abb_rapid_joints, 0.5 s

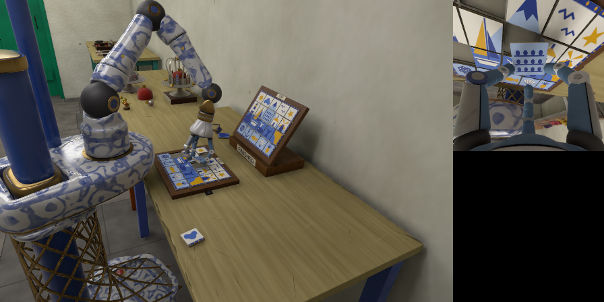R joints -20 42 -45 123 30 48 75, 338 -114 72, -33 0 -94, -48 -86 17, 48, tips 0 -35 147, 32 19 147, -20 12 144. Torso joints 584. Base. Camera -302 -875 626, 65 60 -47, 70 -72 4
MoveAbsJ [-20.2,42.4,-45.2,123.2,29.9,48.1,74.7], vmax, fine, tool0;
g_MoveTo 47.5;
Set_thumb [0.0,-34.6,146.8];
Set_index [32.3,18.9,147.2];
Set_middle [-20.1,11.7,143.5];
Set_torso [584.5];
Set_base [0.0,0.0,0.0];

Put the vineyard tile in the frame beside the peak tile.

MoveAbsJ [-19.8,44.9,-45.0,121.5,37.7,53.1,87.2], vmax, fine, tool0;
g_MoveTo 32.3;
Set_thumb [0.0,-24.8,144.5];
Set_index [22.3,5.8,143.5];
Set_middle [-19.8,11.5,143.4];
Set_base [-0.1,0.0,0.0];
